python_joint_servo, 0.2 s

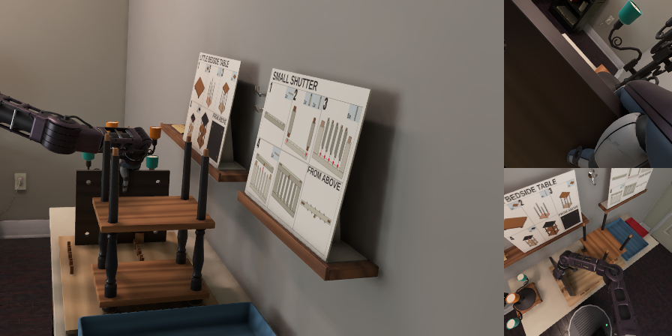R joints 72 38 -82 75 111 -67 -70, 519 -102 199, 0 0 -100, -13 99 0, 10, tips 13 27 104, 18 50 105, 1 48 105, -10 47 102, -23 45 91. Torso joints 762. Base. Camera 264 -1847 707, 36 91 -23, 93 -35 9
arm.servo_j([1.253, 0.656, -1.428, 1.309, 1.940, -1.175, -1.215])
arm.gripper.move(0.010)
arm.move_thumb(0.013, 0.027, 0.104)
arm.move_index(0.018, 0.050, 0.105)
arm.move_middle(0.001, 0.048, 0.105)
arm.move_ring(-0.010, 0.047, 0.102)
arm.move_little(-0.023, 0.045, 0.091)
torso.move(0.762)
base.move(0.000, 0.000, 0.000)

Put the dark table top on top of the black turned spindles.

arm.servo_j([1.278, 0.672, -1.405, 1.344, 1.939, -1.206, -1.177])
arm.gripper.move(0.000)
arm.move_thumb(0.019, 0.066, 0.078)
arm.move_index(0.016, 0.026, 0.093)
arm.move_middle(0.004, 0.036, 0.099)
arm.move_ring(-0.009, 0.039, 0.099)
arm.move_little(-0.023, 0.044, 0.091)
